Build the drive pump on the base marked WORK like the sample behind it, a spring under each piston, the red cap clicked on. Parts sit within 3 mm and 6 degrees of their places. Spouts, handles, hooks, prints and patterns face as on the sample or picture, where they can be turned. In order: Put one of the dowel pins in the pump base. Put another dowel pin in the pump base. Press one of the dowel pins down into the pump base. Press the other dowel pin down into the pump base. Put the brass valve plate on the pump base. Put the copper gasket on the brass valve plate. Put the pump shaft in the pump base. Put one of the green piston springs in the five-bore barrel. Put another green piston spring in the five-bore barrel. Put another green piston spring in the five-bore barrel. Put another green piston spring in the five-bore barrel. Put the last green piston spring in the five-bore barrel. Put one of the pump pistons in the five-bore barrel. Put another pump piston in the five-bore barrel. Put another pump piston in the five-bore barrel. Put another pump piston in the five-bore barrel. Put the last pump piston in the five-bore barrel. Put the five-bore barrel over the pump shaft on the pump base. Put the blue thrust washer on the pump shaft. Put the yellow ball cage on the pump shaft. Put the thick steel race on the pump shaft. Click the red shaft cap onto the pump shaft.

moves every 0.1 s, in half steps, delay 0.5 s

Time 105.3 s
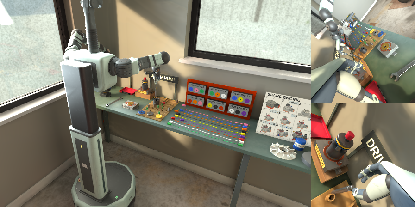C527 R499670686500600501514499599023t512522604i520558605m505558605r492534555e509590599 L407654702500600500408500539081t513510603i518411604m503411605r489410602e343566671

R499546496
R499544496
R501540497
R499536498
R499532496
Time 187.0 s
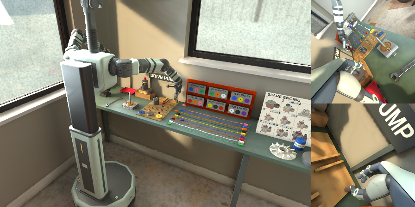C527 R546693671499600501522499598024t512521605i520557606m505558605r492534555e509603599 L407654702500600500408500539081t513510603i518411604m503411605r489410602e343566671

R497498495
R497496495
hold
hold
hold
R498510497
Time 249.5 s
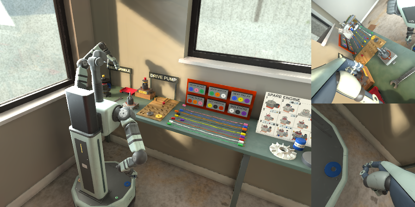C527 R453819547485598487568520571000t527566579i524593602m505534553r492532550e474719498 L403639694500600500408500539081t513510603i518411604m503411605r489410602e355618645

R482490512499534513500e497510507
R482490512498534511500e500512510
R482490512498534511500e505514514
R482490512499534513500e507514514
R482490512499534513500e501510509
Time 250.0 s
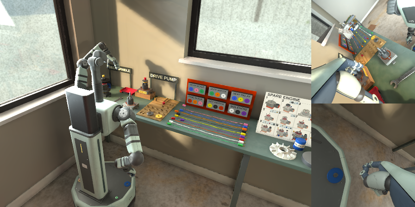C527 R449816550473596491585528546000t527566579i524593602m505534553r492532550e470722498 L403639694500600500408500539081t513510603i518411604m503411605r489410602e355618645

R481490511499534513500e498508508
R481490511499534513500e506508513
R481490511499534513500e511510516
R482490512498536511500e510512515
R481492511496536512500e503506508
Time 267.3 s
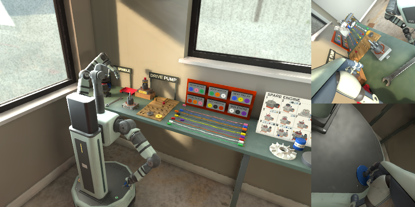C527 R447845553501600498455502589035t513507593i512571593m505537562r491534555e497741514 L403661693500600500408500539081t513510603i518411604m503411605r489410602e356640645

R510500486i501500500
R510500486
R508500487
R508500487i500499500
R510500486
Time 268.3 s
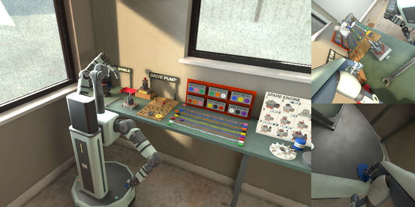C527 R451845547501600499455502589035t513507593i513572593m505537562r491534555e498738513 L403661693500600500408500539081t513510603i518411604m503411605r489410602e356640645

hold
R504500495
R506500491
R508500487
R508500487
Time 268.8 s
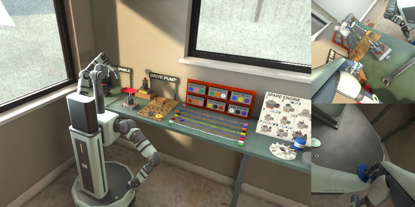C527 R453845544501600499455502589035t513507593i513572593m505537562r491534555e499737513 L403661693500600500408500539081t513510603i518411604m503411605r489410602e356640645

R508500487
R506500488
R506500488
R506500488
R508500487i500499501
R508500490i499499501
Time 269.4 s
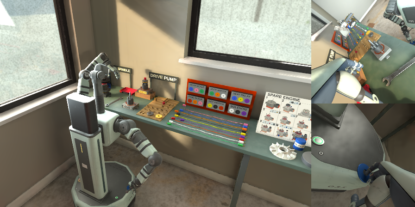C527 R455845542501600499455502589035t513507593i513572593m505537562r491534555e499736512 L403661693500600500408500539081t513510603i518411604m503411605r489410602e356640645

R505500494
hold
Ri500498500
hold
hold
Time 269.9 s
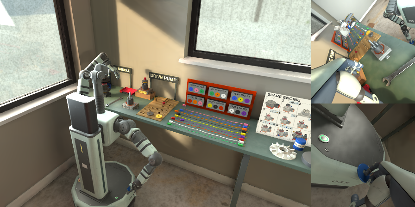C527 R457845539501600499455502589035t513507593i513572594m505537562r491534555e499735512 L403661693500600500408500539081t513510603i518411604m503411605r489410602e356640645

R502502496
R504502495i501497499
R504500492
R504500492
R503500493500502500500i500499500
R503500493
R503500493
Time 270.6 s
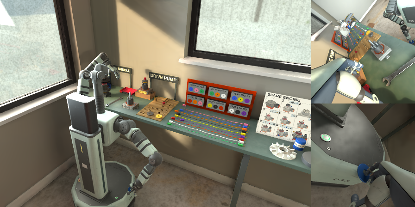C527 R457845538501600499454502589035t513507593i512572594m505537562r491534555e500734512 L403661693500600500408500539081t513510603i518411604m503411605r489410602e356640645

R503500493i500500501
R502500496
Ri500500501
hold
hold
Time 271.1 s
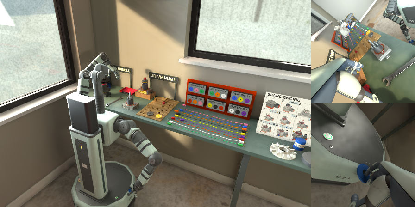C527 R459845536501600499455502589034t513507593i513570593m505537562r491534555e499734511 L403661693500600500408500539081t513510603i518411604m503411605r489410602e356640645

R498494501
R498486504
R498478504
R500474500498502501500i500501499
R503474501496510501500
R506480501493522500500
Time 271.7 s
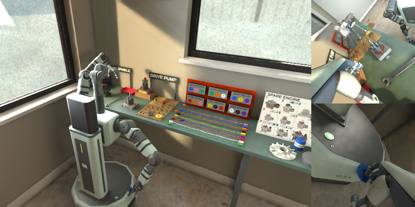C527 R459845536501600499455502589035t513507593i513571594m505537562r491534555e500734511 L403661693500600500408500539081t513510603i518411604m503411605r489410602e356640645

R507486503488530501500
R508492504487534502500
R509494506487536502500
R509496506487536502500
R509496506487536502500
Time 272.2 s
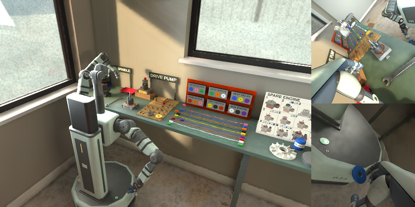C527 R460839536501600496460504591035t513507593i513572593m505537562r491534555e502730511 L403661693500600500408500539081t513510603i518411604m503411605r489410602e356640645

R508496504487534502500
R509494503485534503500
R509494503485536503500
R511496505487536502500
R509496506487536502500
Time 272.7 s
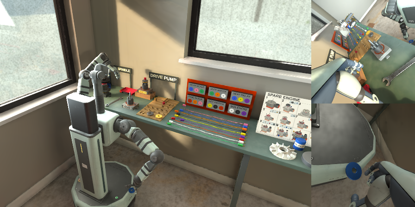C527 R462837537495599485489514598035t513507593i513572593m505537562r491534555e502728511 L403661693500600500408500539081t513510603i518411604m503411605r489410602e356640645

R511496505486534500500
R511494505486534500500
R511494505487536502500
R509496503487536502500
R511496505487536502500
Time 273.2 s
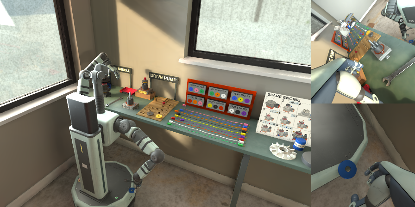C527 R464836538486596476520527594035t513507593i513572593m505537562r491534555e503727511 L403661693500600500408500539081t513510603i518411604m503411605r489410602e356640645

R509496503485536503500
R509496503485534503500
R510498500486534505500
R510502500490532510500
R509504499490532517500
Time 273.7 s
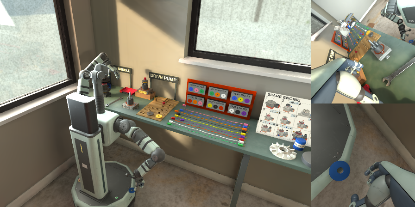C527 R466835538475592470547539579035t513507593i513572593m505537562r491534555e504726512 L403661693500600500408500539081t513510603i518411604m503411605r489410602e356640645

R507506500492532520500
R506506498493532522500
R505508497491530523500
R507506495491532523500
R507506495490532521500
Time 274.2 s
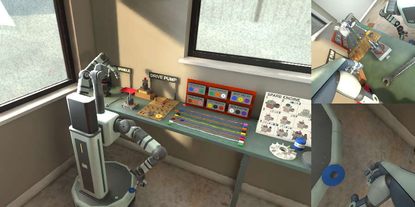C527 R468835539460586470565550557035t513507593i513572593m505537562r491534555e507724514 L403661693500600500408500539081t513510603i518411604m503411605r489410602e356640645

R507508495492532520500
R505508497493530522500
R505508497493530522500e494508495
R505508497493530522500
R504508495490532521500
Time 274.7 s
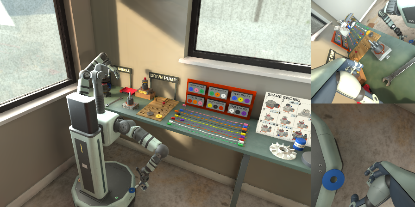C527 R469836539436574478566567534035t513507593i513572593m505537562r491534555e509722517 L403661693500600500408500539081t513510603i518411604m503411605r489410602e356640645

R503508498492532520500
R502510496493530522500
R501512497497526524500
R499514498500522529500
R496516498504520531500
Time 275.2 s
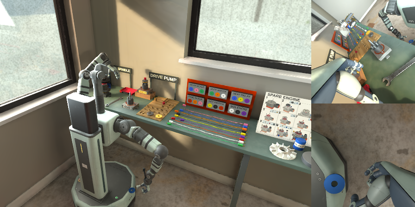C527 R470838538419558494557581512035t513507593i513572593m505537562r491534555e509723517 L403661693500600500408500539081t513510603i518411604m503411605r489410602e356640645

R496516498505520533500
R494516499507520532500
R494516499507518532500
R493518497507518532500
R496514501506516530500e462578548
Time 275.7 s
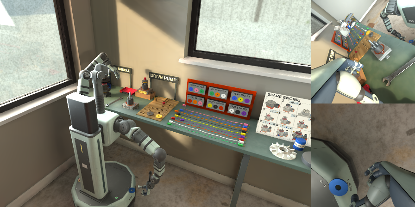C527 R470841538408538513538592497035t513507593i513572593m505537562r491534555e506729516 L403661693500600500408500539081t513510603i518411604m503411605r489410602e356640645

R494506502504510519500e470558538
R497500502502506506500
hold
hold
hold
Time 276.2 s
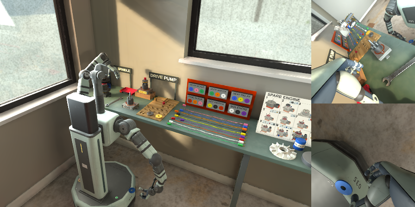C527 R469845538405509530509600499035t513507593i513572593m505537562r491534555e499744521 L403661693500600500408500539081t513510603i518411604m503411605r489410602e356640645

hold
Rt500500501i500500502
Rt501498505i501504506m500500508
Rt501492509i503510510m499508526
Rt502486510i505513509m499532539
Rt501486505i505511504m500545533
Rt499492501i505506501m501538517
Rt498496500m501524503
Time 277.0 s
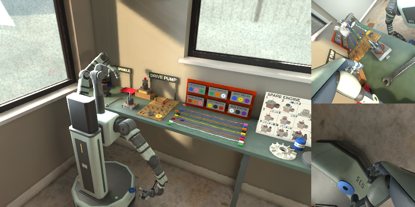C527 R468845539406504533504600500035t513507593i513572594m505537562r491534555e495751525 L403661693500600500408500539081t513510603i518411604m503411605r489410602e356640645

Ri501501500m501513499
hold
hold
hold
hold
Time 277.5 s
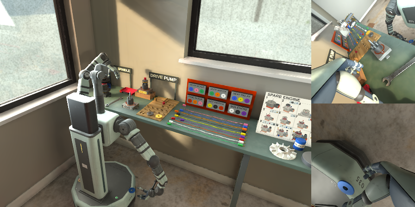C527 R468845539406504533504600500079t514491603i519588604m505577606r491534555e495751525 L403661693500600500408500539081t513510603i518411604m503411605r489410602e356640645

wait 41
Rt500508502i500497501m500497500
Rt500511501i500494501m500494500
Rt500513501i500491501m500491500
Rt500512500i500491500m500490500
Rt500511500i500490500m500489500
Rt500512500i500490500m500489500
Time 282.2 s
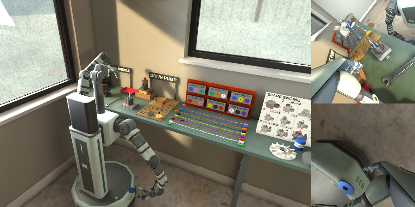C527 R468845539406504533504600500081t513490603i520589604m505589605r491534555e495751525 L403661693500600500408500539081t513510603i518411604m503411605r489410602e356640645

Rt500512500i500489500m500489500
Rt500511500i500489500m500489500
Rt500509500i500489500m500489500
Rt500502500i500489500m500489500
Rt500502500i500495500m500495500
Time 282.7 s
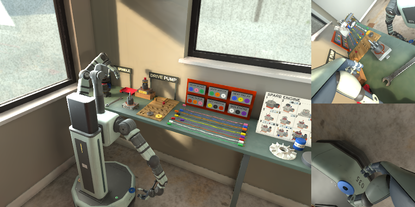C527 R468845539406504533504600500054t513508604i520575605m505575605r491534555e495751525 L403661693500600500408500539081t513510603i518411604m503411605r489410602e356640645

Rt500501500i500498500
Rt500505499i500498499m500499499r500500499
Rt500501500i500498500m500498500r501500500
Rt500501500i500499500m500499500r501500500
Rt500504499i500497500m500498500r500500499
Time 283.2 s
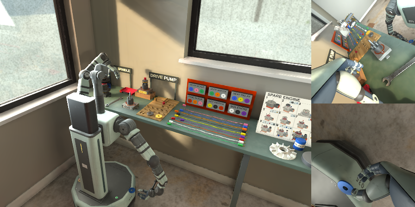C527 R468845539406504533504600500025t513521605i520558606m505558605r491534555e495751525 L403661693500600500408500539081t513510603i518411604m503411605r489410602e356640645

R496498501t500501500i500499500m500499500r499500500
R492498503t500499500i500501500
R488498503i500501500r500500501
R486500505
R486500505
R486500505
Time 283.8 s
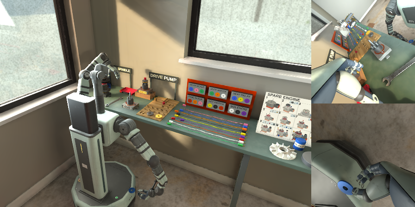C527 R468845539406504533504600500019t513524604i520555605m505556605r492534555e495751525 L403661693500600500408500539081t513510603i518411604m503411605r489410602e356640645

R487500502
R492500503
hold
hold
R493500500
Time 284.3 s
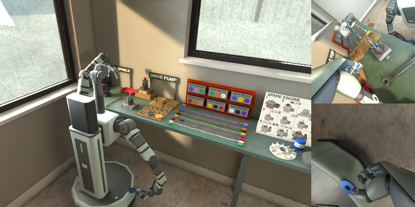C527 R466845540406504534504600500020t512523604i520555605m505555605r492534556e495750523 L403661693500600500408500539081t513510603i518411604m503411605r489410602e356640645

R489502502
R488500503
R488500503
R489498502
R492500503
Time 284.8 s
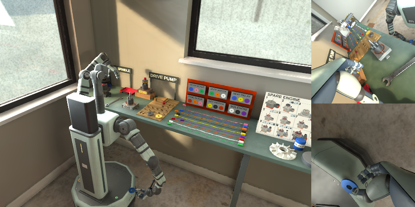C527 R464845541406504534504600500020t512523604i520555605m505555605r492534556e494750522 L403661693500600500408500539081t513510603i518411604m503411605r489410602e356640645

hold
hold
R499498498
hold
hold
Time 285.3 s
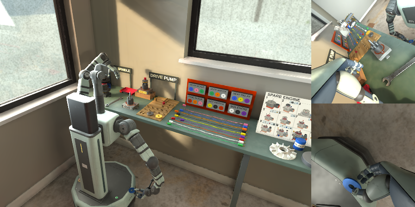C527 R461845541406504534504600500020t512523604i520555605m505555605r492534556e494750521 L403661693500600500408500539081t513510603i518411604m503411605r489410602e356640645

R498498501
R496498501
R496498501
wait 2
Rt500501500i500499500m500499500
Rt500504500i500495500m500496500
Rm500496500
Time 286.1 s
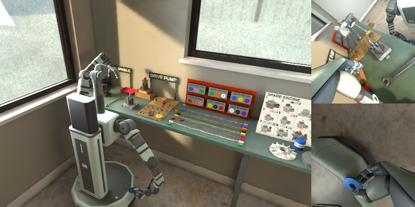C527 R460845541406504534504600500020t512523604i520555605m505555605r492534556e493750520 L403661693500600500408500539081t513510603i518411604m503411605r489410602e356640645

Rt500504500i500495500m500496500
Rt500503500i500495500m500495500
Rt500503500i500495500
Rt500503500i500495500m500495500
Rt500504500i500494500m500495500
Rm500495500
Ri500498499m500496500
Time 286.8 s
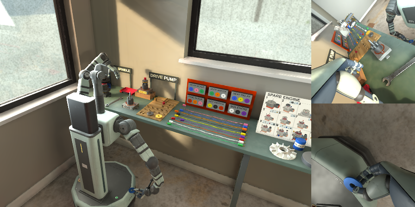C527 R460845542406504534504600500012t513527604i520551605m505551605r492534556e493750520 L403661693500600500408500539081t513510603i518411604m503411605r489410602e356640645

Rt500504499i499497499m500499499r500500499
Rr500500498
Rt501505498r500500497
hold
Rr500500498
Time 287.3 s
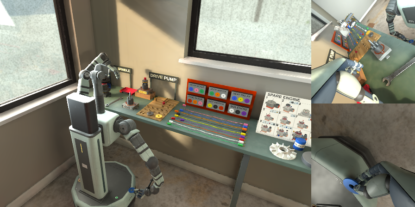C527 R460845542406504534504600500002t513530605i520544606m505545606r492534556e493750520 L403661693500600500408500539081t513510603i518411604m503411605r489410602e356640645

hold
hold
R502498499
R503498498
R504500499
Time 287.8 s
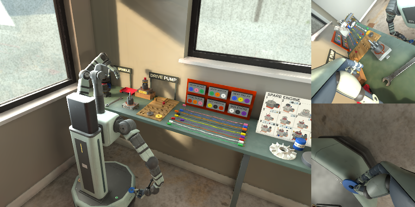C527 R460845542406504534504600500001t512530604i520542606m506545605r492534553e493750520 L403661693500600500408500539081t513510603i518411604m503411605r489410602e356640645

R504500499
hold
R502498499
R502498499
hold
hold
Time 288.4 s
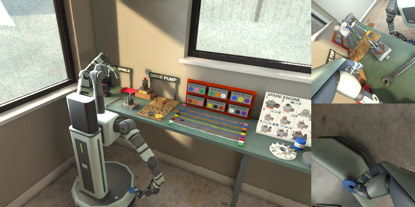C527 R461845541406504534504600500001t512530604i520542606m506545605r492534552e494750520 L403661693500600500408500539081t513510603i518411604m503411605r489410602e356640645

hold
Rt501502500i501500500
Rt500499500i500501500m500499500
Rm500501500
hold
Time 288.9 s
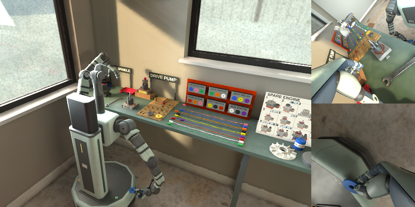C527 R462845541406504534504600500001t512530604i520543606m506545605r492534552e494750521 L403661693500600500408500539081t513510603i518411604m503411605r489410602e356640645

Rt500500499i500503501m500502500
Rt500499500m500502500
Rt500495500i500509501m500506500
Ri501512500m500506500r500500502
Rt500497500i500511497r500500503
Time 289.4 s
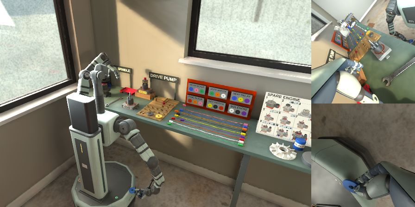C527 R462845541406504534504600500003t512528604i519542605m506545605r492534552e494750521 L403661693500600500408500539081t513510603i518411604m503411605r489410602e356640645

Rt500501500i500511497
Ri500502499r500500502
Rt500502500i500497501
hold
hold
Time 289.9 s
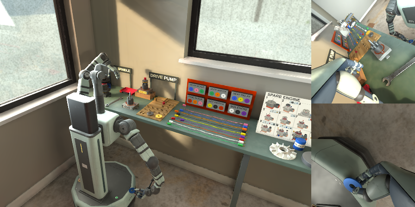C527 R462845541406504534504600500014t512524604i520551607m506551605r492534553e494750521 L403661693500600500408500539081t513510603i518411604m503411605r489410602e356640645

hold
R499500498
R497502499
R496500501
R494500502
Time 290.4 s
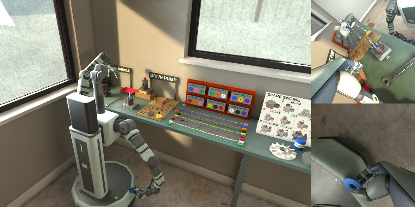C527 R462845541406504534504600500014t512526604i519553605m506552605r492534555e494750521 L403661693500600500408500539081t513510603i518411604m503411605r489410602e356640645

R494500502
hold
R498498501
hold
hold
hold
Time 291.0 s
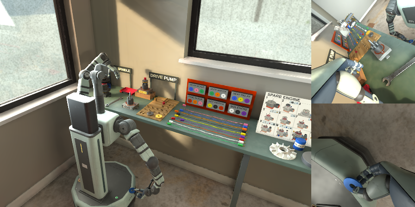C527 R461845541406504534504600500014t512526604i519553605m506552605r492534555e493750521 L403661693500600500408500539081t513510603i518411604m503411605r489410602e356640645

Rt500503500i501496500m500496500
Rt500504500i501495500m500495500
Rt500504500i500494500m500495500
Rt500504500i500494500m500495500
Rt500504500i500494500m500494500
Rt500504500i500495499
Rt501502499i499497499m499499499
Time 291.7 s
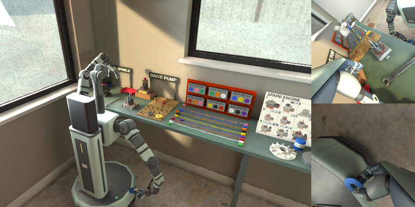C527 R460845542406504534504600500013t512527604i520552605m506552605r492534555e493750520 L403661693500600500408500539081t513510603i518411604m503411605r489410602e356640645

Rt501507497i499497498m499498497r500500499
R499498498t501508497m499497498r500500497
R499494498i499496499
R500492500m500496499
R500490500r500500498
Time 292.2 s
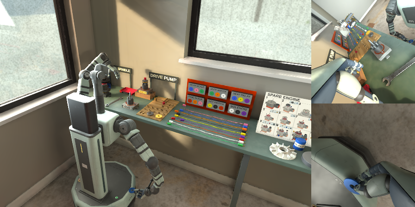C527 R461845542406504534504600500001t512531605i521544606m506545606r492534555e493750520 L403661693500600500408500539081t513510603i518411604m503411605r489410602e356640645

R500490500r500500498
hold
Rr500500498
hold
hold
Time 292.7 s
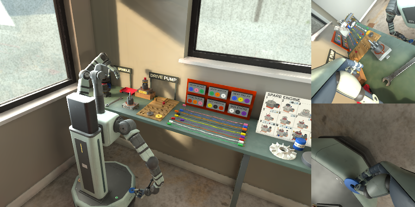C527 R461844542406504534504600500000t512532604i521544606m505545605r492534553e494749520 L403661693500600500408500539081t513510603i518411604m503411605r489410602e356640645

R497496499r500501499 L497496499
R497488499e498492501 L497490499e500490500
R500478500e498482504 L497480499e498478501
R500468500e499470506 L496468498e498466501
R499458498e501460502 L496458498e500460500
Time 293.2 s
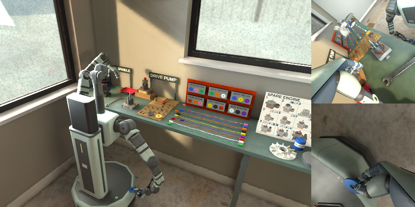C527 R461843542406504534504600500000t512532604i520544606m505545606r492534550e494748519 L403661693500600500408500539081t513510603i518411604m503411605r489410602e356640645

R499448498e502450496 L499448498e504456499
R500442500e503444491 L497442499e508456502
R498446501e503448493 L497446499e506456501
R500454500e500456500 L497454499e501458502
R497456499e499458503 L497458499e500458500
